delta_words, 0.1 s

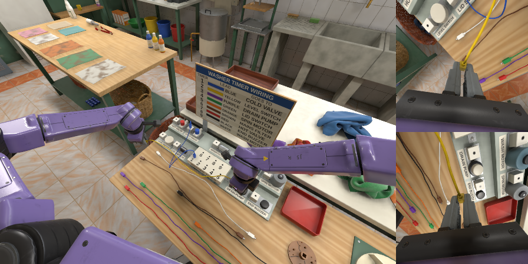R 164 611 252, 15 99 4, 68 -14 72, 12. L -248 612 474, -2 97 22, -1 22 -97, 12. Base. Camera 801, 0 76 65, 100 0 0

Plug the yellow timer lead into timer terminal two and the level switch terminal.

R left 54 down 7 away 62 tipaway 12 cw 6 tipleft 13 close 12 L left 8 down 10 away 57 ccw 9 tipright 17 close 12 B500500500
